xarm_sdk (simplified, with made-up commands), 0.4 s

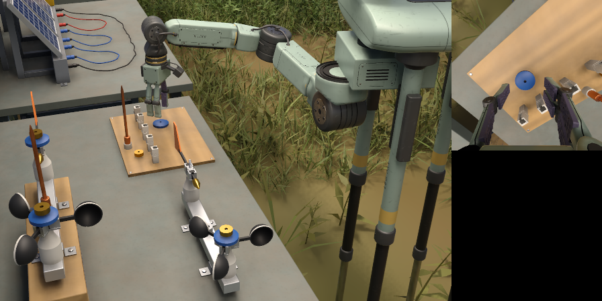R 712 -290 66, 0 0 -100, 39 92 1, 64. Base. Camera 587 1330 859, -4 -86 -51, -100 5 -1
arm.set_servo_cartesian([711.9, -290.5, 66.5, 179.7, 0.0, 156.8])
arm.set_gripper_position(452)
base.move(0.0, 0.0, 0.0)

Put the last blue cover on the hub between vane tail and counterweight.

arm.set_servo_cartesian([713.4, -294.3, 45.0, 179.9, 0.2, 157.3])
base.move(0.0, 0.1, 0.0)
